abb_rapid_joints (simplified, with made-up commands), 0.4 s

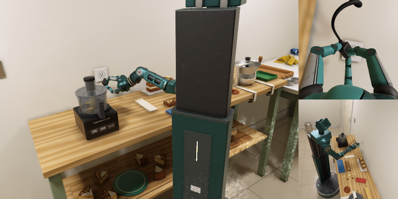R joints -84 23 84 23 -60 -4, 85 652 144, -7 100 -1, 32 3 95, 25, tips 0 -29 152, 4 2 143, -25 14 152. Torso joints 716. Base. Camera -975 -238 619, 79 45 -41, 47 -88 -5
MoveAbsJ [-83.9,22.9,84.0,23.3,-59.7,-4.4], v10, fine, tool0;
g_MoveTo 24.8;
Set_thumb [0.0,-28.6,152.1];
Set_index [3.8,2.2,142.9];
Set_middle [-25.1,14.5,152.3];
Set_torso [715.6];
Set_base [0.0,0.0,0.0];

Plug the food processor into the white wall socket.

MoveAbsJ [-80.9,22.9,84.8,19.9,-57.7,-33.4], v40, fine, tool0;
g_MoveTo 9.9;
Set_thumb [0.0,-4.4,141.8];
Set_index [-1.3,-0.8,138.8];
Set_middle [3.1,-4.6,136.1];
